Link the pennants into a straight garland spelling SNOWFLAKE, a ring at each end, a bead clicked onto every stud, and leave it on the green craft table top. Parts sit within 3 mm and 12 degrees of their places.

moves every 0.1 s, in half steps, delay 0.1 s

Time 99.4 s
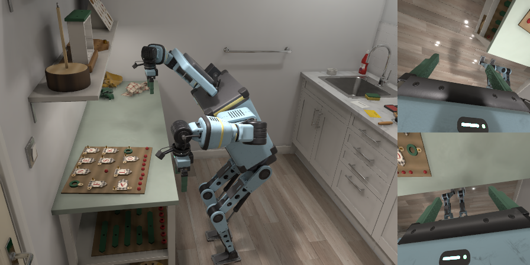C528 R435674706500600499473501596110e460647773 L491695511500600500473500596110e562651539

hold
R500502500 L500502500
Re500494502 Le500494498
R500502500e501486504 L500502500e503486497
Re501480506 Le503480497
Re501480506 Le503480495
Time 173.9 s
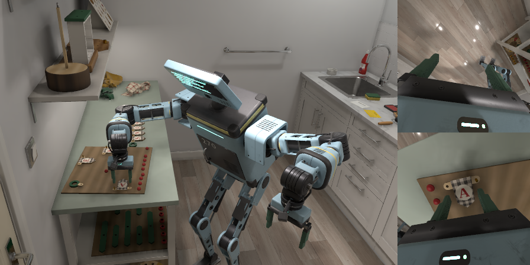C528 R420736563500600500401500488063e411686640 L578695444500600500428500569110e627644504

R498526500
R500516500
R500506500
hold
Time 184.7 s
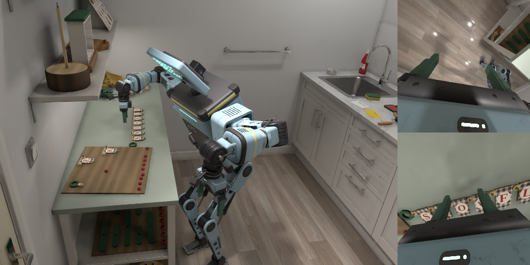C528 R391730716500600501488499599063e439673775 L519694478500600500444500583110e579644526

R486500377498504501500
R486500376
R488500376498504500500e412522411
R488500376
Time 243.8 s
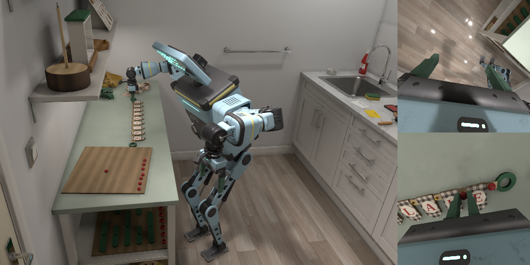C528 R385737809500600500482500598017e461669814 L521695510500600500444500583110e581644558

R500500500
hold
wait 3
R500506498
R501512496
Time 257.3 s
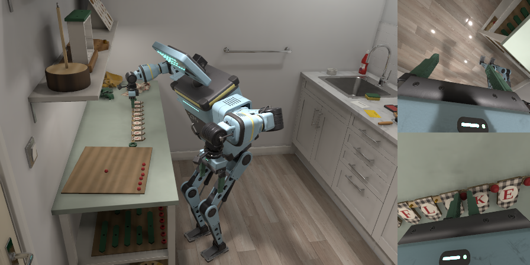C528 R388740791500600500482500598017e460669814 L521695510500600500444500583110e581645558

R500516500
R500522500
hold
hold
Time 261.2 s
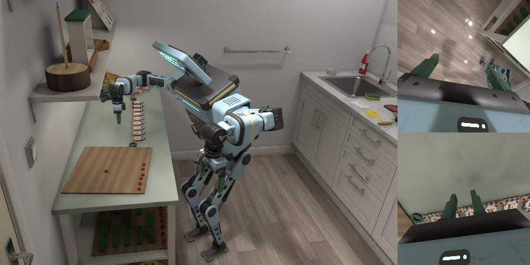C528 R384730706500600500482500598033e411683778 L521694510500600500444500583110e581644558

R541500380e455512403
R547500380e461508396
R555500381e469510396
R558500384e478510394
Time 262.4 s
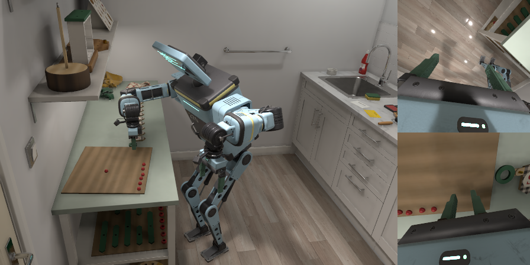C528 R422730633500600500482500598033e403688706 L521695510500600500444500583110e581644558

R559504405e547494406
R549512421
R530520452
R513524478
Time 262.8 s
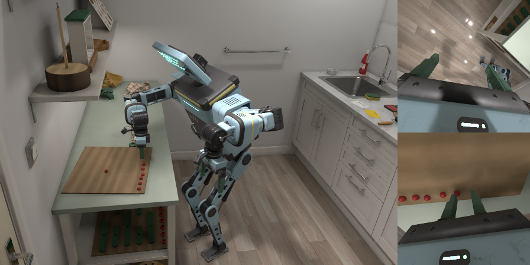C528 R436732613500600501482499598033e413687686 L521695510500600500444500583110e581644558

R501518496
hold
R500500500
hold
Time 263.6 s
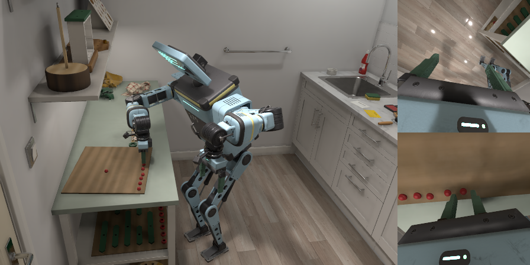C528 R438735610500600500482500598033e415689683 L521694510500600500444500583110e581644558

R500530498
R500526500
R500516500
hold
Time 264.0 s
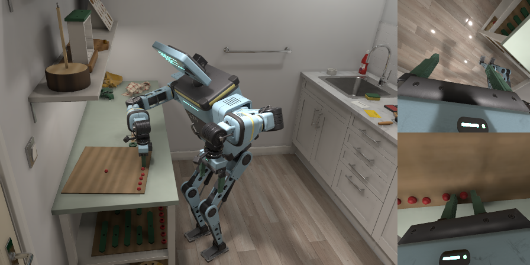C528 R438741610500600500482500598033e415692683 L521695510500600500444500583110e581644558

hold
hold
R500500500500500500468
hold
hold
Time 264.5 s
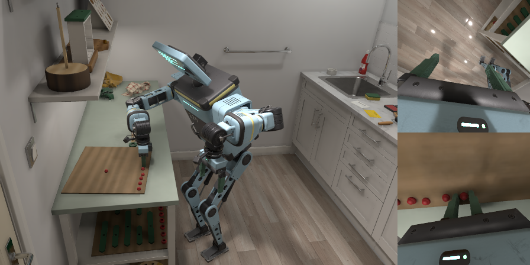C528 R438741610500600500482500598018e415692683 L521695510500600500444500583110e581644558

hold
R500492500
R500480500
R496462509
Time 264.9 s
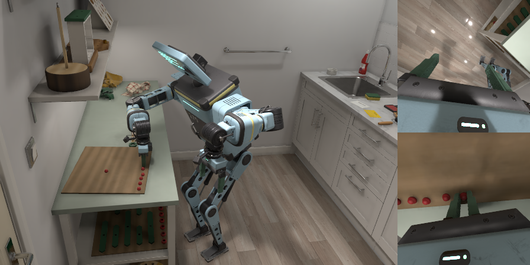C528 R438740610500600500482500598017e415692683 L521695510500600500444500583110e581644558

R484448525
R465452551
R445474584e452488581
R432492603e449498605
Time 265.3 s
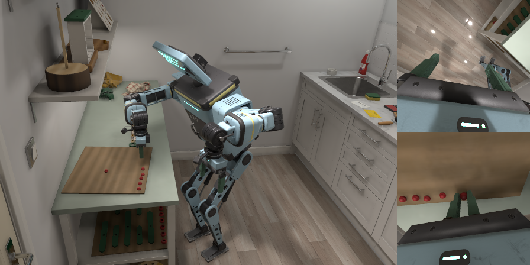C528 R433731617499600499482501598017e411688688 L521695510500600500444500583110e581644558

R429500609e455502613
R429502611e463502614
R431500609502500499500
R431500609
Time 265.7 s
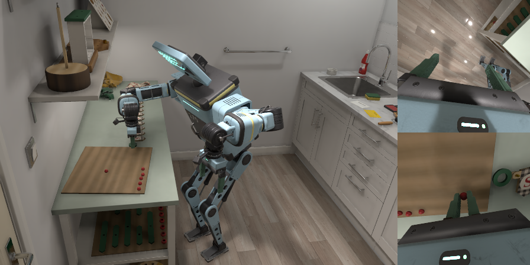C528 R417730640500600499482501598017e401688712 L521695510500600500444500583110e581644558

R431500609
R433502611
R436502612e508490615
R442500614e517486613
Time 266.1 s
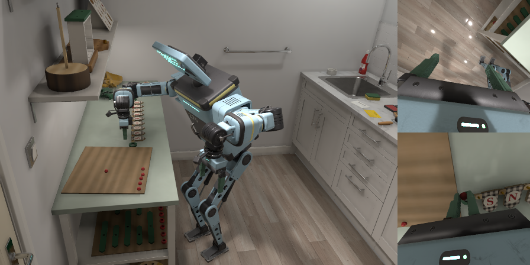C528 R402730664500600500482500598017e398689737 L521694510500600500444500583110e581645558

R446498617e525486613
R453500620
R458502624
R469500624
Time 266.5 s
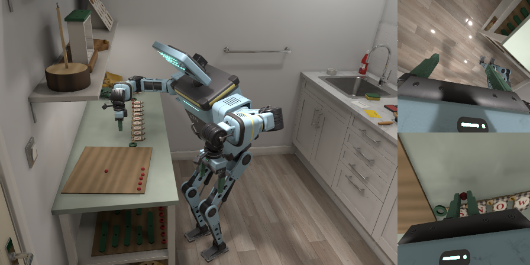C528 R390730689500600499482500598017e403686761 L521695510500600500444500583110e581644558

R476500626
R489500627
R501500628
R511498628
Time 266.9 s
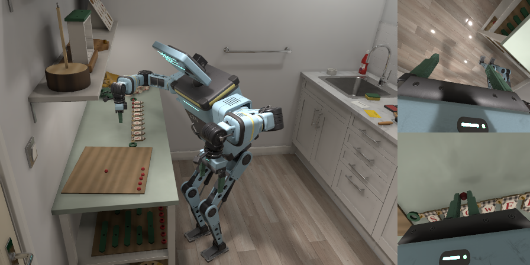C528 R385731715500600499482500598017e415683784 L521695510500600500444500583110e581644558

R515498629
R517500627
R520500626500500498500e593470559
R520500626
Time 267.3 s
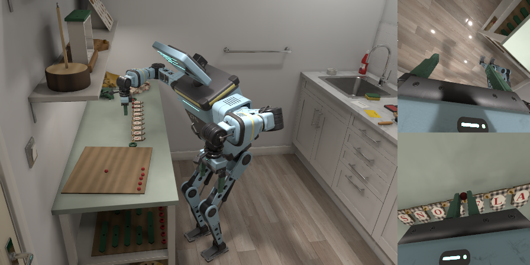C528 R388730743500600499482500598017e434675802 L521694510500600500444500583110e581644558

R517500627
R517506619
R515518600
R509528566
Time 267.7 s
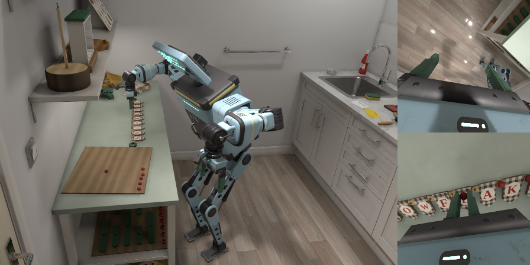C528 R391731769500600499482501598017e453669812 L521694510500600500444500583110e581644558

R503532530e510504502
R501526506
R500512498502500500500
R500502498
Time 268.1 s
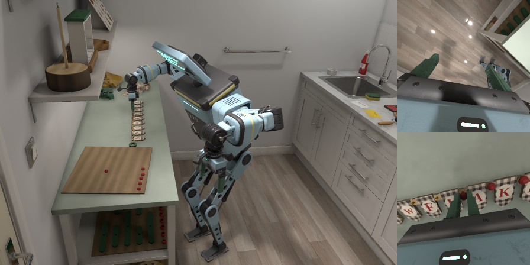C528 R392737775500600500482500598017e458669813 L521695510500600500444500583110e581644558

hold
hold
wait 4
R500506498
R501512496
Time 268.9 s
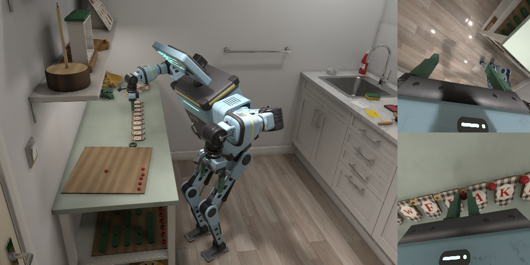C528 R392737775500600500482500598017e458669813 L521695510500600500444500583110e581644558

R501516496
R500516498
R500518500
R500516500
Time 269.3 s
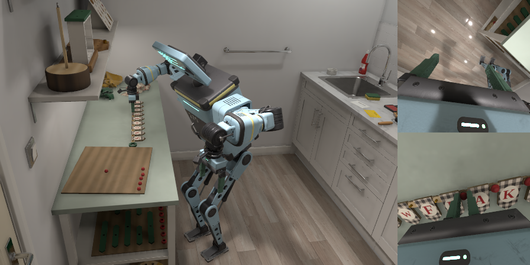C528 R392741774500600500482500598017e457669813 L521695510500600500444500583110e581644558

R500516500
R500522500
hold
hold
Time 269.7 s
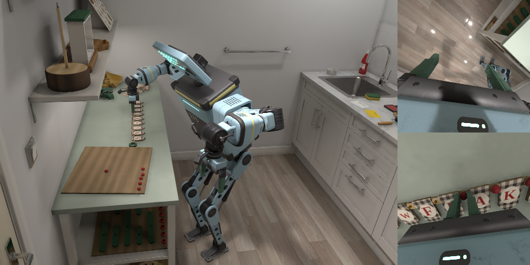C528 R392741774499600500482500598017e456669813 L521695510500600500444500583110e581644558

R500514500
R500506500
R500500500
R500494500
R500492500
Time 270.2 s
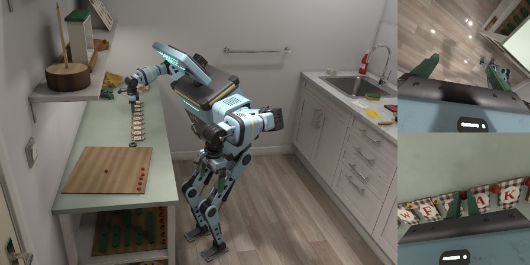C528 R392741774500600500482500598017e456669813 L521695510500600500444500583110e581644558

hold
hold
hold
hold
R500504500
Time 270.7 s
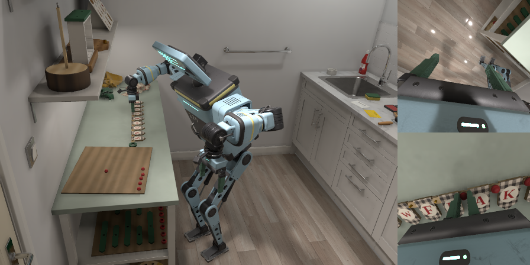C528 R392740774500600500482500598017e457668813 L521694510500600500444500583110e581644558

R500506500
hold
R500502502500500500516
hold
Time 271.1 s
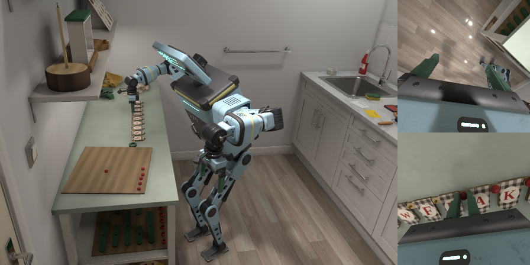C528 R392741774500600500482500598018e456669813 L521694510500600500444500583110e581644558

R500500500
hold
R500498500
R500490500
R500480500
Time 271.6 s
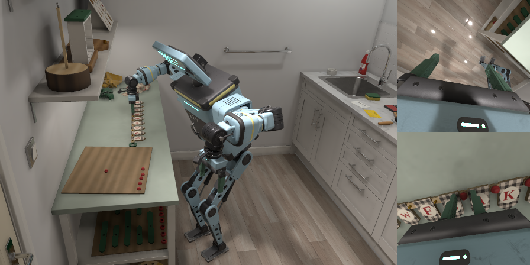C528 R392741774500600500482500598033e457668813 L521695510500600500444500583110e581644558

R500468500
R500460500e506502501
R500464500e504504501
R500474500e502504500
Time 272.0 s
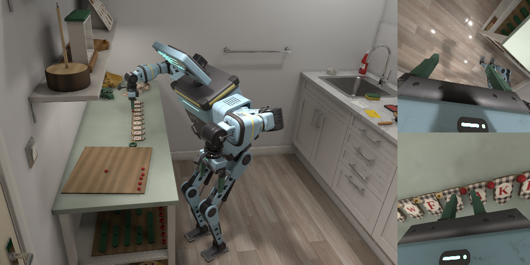C528 R392734774500600500482500598033e458668813 L521695510500600500444500583110e581644558

hold
R500496500
hold
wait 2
B501503500
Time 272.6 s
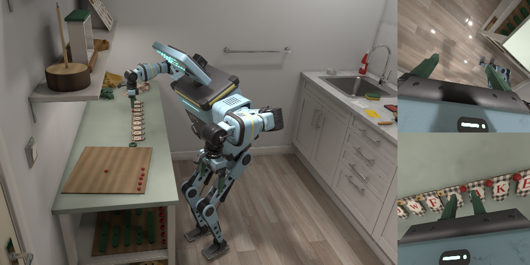C528 R392731774500600500482500598033e458669813 L521694510500600500444500583110e581644558

B501507500
B501512500
B502516500
B503521501
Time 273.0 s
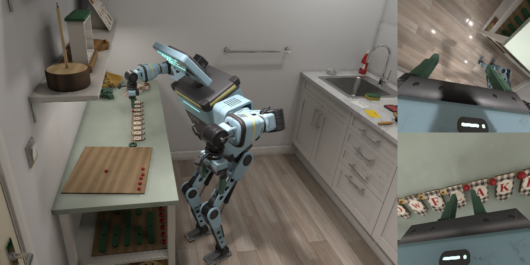C528 R393731771500600500482500598033e459669811 L522694507500600500444500583110e582644556

B503525501
B504528500
B504531500
B504534501
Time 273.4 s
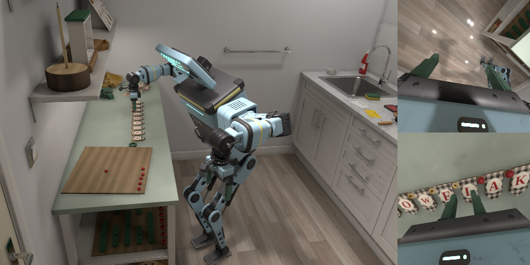C528 R398731761500600500482500598033e464669801 L527694497500600500444500583110e587644546

B504536501
B505537500
B505537500
B505537501
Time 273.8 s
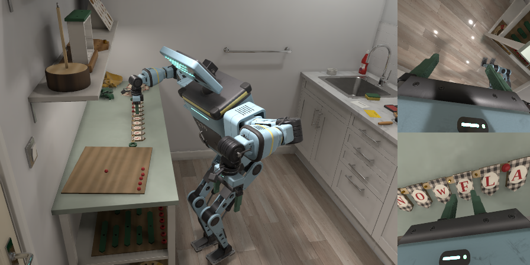C528 R405731747500600500482500598033e470669788 L535694483500600500444500583110e594644533

B505537501
B505537500
B504535500
B504532501
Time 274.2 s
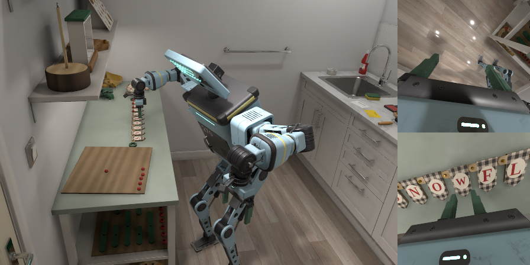C528 R412731732500600500481500598033e477669773 L542695468500600500444500583110e601644518

B504529501
B503525500
B503522500
B502518500
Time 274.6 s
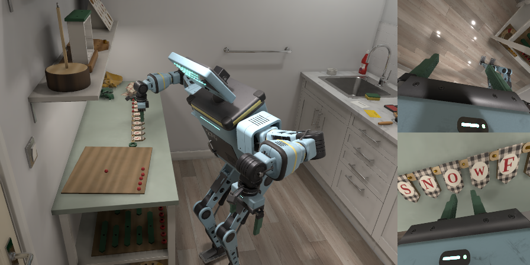C528 R417731721500600500481500598033e483669761 L548695457500600500443500582110e607644507

B502514500
B501509500
hold
hold
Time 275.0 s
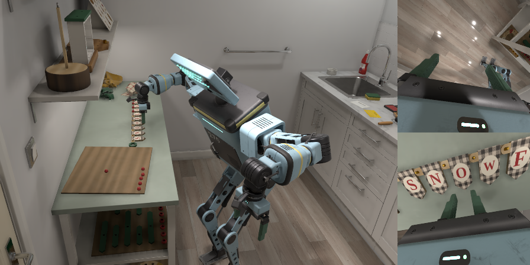C528 R420731716500600500481500598033e486669756 L551695453500600500443500582110e610644501

hold
hold
hold
R497500487
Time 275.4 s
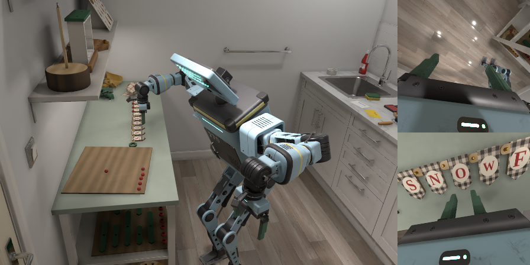C528 R420731717500600500481500598033e486669756 L550694453500600500443500582110e610644501

R492500471
R488500448
R483500426
R476500402
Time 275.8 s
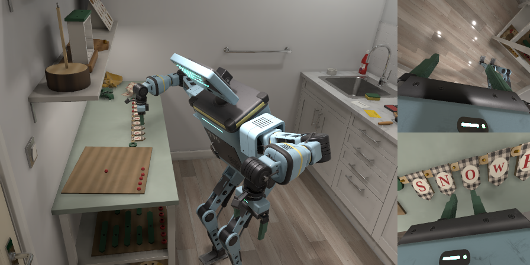C528 R418731709500600500481500598033e482669754 L550694453500600500443500582110e610644501

R471500386
R471500378
R471500378
R471500380
